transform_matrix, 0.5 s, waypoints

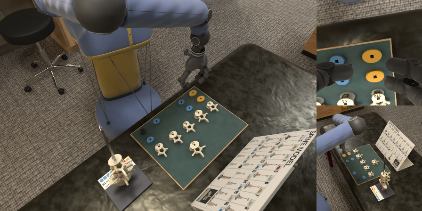R 484 256 764, 0 -1 -100, -10 99 -1, 45, tips 0 -35 159, 15 32 160, -15 33 160. Base. Camera 1097 -186 1551, -56 23 -79, 41 91 -3
matrix: -0.995 -0.101 0.004 0.484 -0.101 0.995 -0.006 0.256 -0.004 -0.007 -1.000 0.764; gripper: 0.045; thumb: 0.000 -0.035 0.159; index: 0.015 0.032 0.160; middle: -0.015 0.033 0.160
base: 0.000 0.000 0.000

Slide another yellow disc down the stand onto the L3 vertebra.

matrix: -0.868 -0.497 0.000 0.486 -0.497 0.868 -0.006 0.261 0.003 -0.005 -1.000 0.714; thumb: 0.000 -0.034 0.159; index: 0.015 0.033 0.160; middle: -0.015 0.033 0.159
base: 0.000 0.000 -0.001
